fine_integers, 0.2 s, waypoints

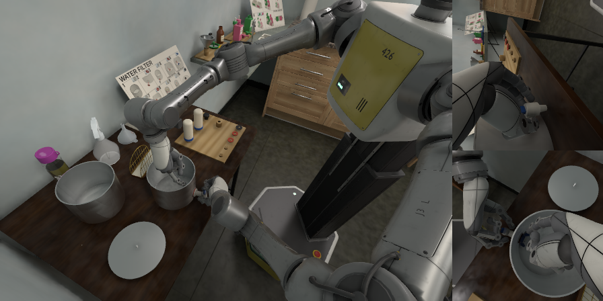R 618 30 147, -54 -41 -73, 25 75 -61, 0, tips 27 86 101, 31 119 131, 5 43 70, -11 40 63. L 556 93 45, 60 -31 -74, 49 87 3, 26, tips 15 -30 134, 25 -74 135, 7 -70 135, -11 -46 61. Base. Camera 572 485 710, -13 -67 -73, -99 10 9
61843,2992,14748,-5781,-24869,7767,0,2732,8567,10140,3125,11897,13065,535,4347,7007,-1060,4028,6333,55553,9275,4461,6242,23263,-2030,2570,1516,-2983,13399,2542,-7351,13480,708,-6995,13465,-1082,-4626,6128,0,0,0

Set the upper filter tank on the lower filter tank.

61774,3070,17141,-5775,-24805,7785,0,2768,8517,10189,3116,11979,13116,570,4315,6925,-1052,4020,6341,55568,9302,4441,6238,23267,-2026,4472,1316,-1983,13399,2542,-8351,13580,708,-8095,13565,-1082,-4326,6828,0,-1,-2
